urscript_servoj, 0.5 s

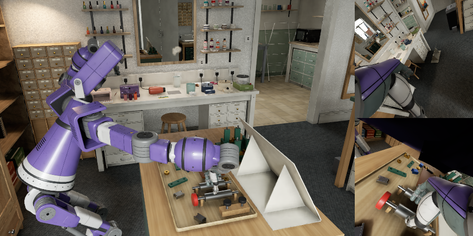R joints 125 82 -96 37 127 -102 -108, 359 -621 940, 1 0 -100, 40 92 1, 40, tips 15 19 124, 24 74 125, 6 74 126, -10 40 66. L joints 147 78 -64 112 85 -114 47, 403 380 1205, 0 0 -100, -94 -34 0, 96, tips 15 12 123, 21 -106 124, 4 -106 125, -13 -107 122. Torso joints 373. Base. Camera -241 -1242 1580, 54 76 -37, 81 -59 -2
servoj([2.1798, 1.4387, -1.6806, 0.6525, 2.2215, -1.7773, -1.8867]) # right
rq_move(149) # right
set_thumb([0.015, 0.019, 0.124]) # right
set_index([0.024, 0.074, 0.125]) # right
set_middle([0.006, 0.074, 0.126]) # right
set_ring([-0.010, 0.040, 0.066]) # right
servoj([2.5692, 1.3542, -1.1110, 1.9551, 1.4771, -1.9871, 0.8247]) # left
rq_move(0) # left
set_thumb([0.015, 0.012, 0.123]) # left
set_index([0.021, -0.106, 0.124]) # left
set_middle([0.004, -0.106, 0.125]) # left
set_ring([-0.013, -0.107, 0.122]) # left
set_torso([0.373])
set_base([0.000, 0.000, 0.0000])

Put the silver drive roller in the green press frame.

servoj([2.1031, 1.4073, -1.6925, 0.6039, 2.2680, -1.7541, -1.9364]) # right
rq_move(148) # right
set_ring([-0.010, 0.041, 0.066]) # right
set_base([0.000, 0.000, -0.0001])
